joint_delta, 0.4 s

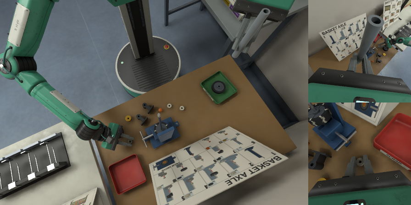R joints 40 52 -62 87 -91 36 -39, 649 -266 18, 41 57 -71, 81 -59 0, 21. L joints 78 55 -57 123 -104 67 25, 578 150 437, 56 -52 -64, -68 -73 0, 15. Torso joints 625. Base. Camera 757 -125 812, -30 4 -95, 34 94 -7

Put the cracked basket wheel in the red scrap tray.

R503502499504496503507516 L500500500500500500500493 B500500500
